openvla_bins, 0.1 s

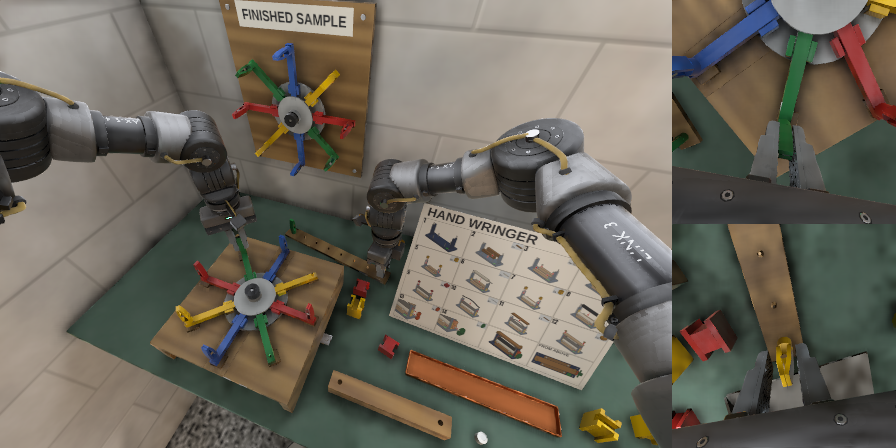R 129 121 742, 7 71 70, 51 -63 59, 24. L -240 50 684, 3 74 67, -92 29 -27, 11. Base. Head 0 47. Camera 668, 0 -68 -73

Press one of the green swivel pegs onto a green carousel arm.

128 128 128 128 128 128 57 128 128 128 128 128 128 0 128 128 128 128 128
